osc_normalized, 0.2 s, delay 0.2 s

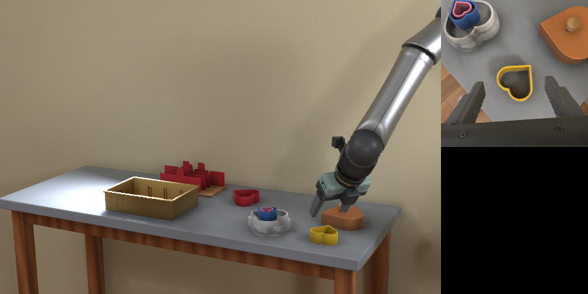R 513 25 90, 46 -40 -79, -65 -76 1, 75. Camera 31 1522 615, 45 -86 -23, -89 -45 -1

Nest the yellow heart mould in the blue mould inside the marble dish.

[0.000, 0.000, 0.000, 0.000, 0.000, 0.000, -0.37]
